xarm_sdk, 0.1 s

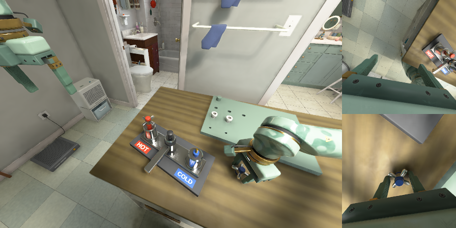R 355 -225 19, -1 0 -100, 97 24 -1, 50. L 436 368 273, 0 0 -100, 0 -100 0, 110. Base. Camera 181 7 441, 73 6 -69, 8 -100 0
right.set_servo_cartesian([354.9, -224.6, 18.5, -179.6, 0.1, 104.1])
right.set_gripper_position(385)
left.set_servo_cartesian([435.9, 368.5, 272.7, -180.0, 0.1, 0.0])
left.set_gripper_position(850)
base.move(0.0, 0.0, 0.0)

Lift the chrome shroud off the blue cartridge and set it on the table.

right.set_servo_cartesian([355.4, -224.6, 37.9, -179.7, 0.1, 104.2])
left.set_servo_cartesian([435.9, 368.7, 272.7, -180.0, 0.0, 0.0])
base.move(-0.1, 0.0, 0.0)
